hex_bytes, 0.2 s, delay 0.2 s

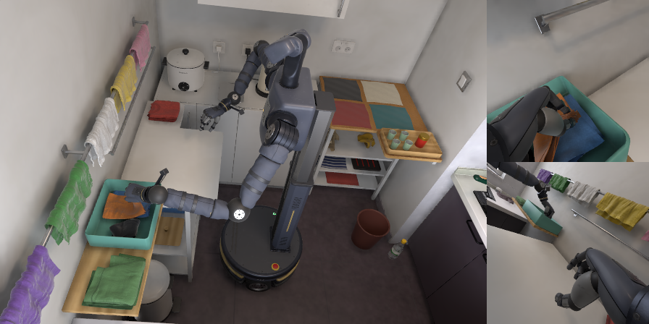R -80 1237 1381, -40 85 -35, -65 -53 -55, 35, tips 15 12 124, 15 81 125, 6 44 74, -10 40 66, -21 39 60. L -338 1224 919, -11 92 37, 95 21 -23, 0, tips 15 -38 125, 17 -53 126, 6 -45 63, -10 -43 56, -22 -42 51. Base. Camera 1370, 7 73 68, 100 -9 0

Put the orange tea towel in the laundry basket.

800800800800800800A288008008008008008008008008008008008008008008007FF81580D800800800FFF800800800800800800800800800800800800800800800800800800
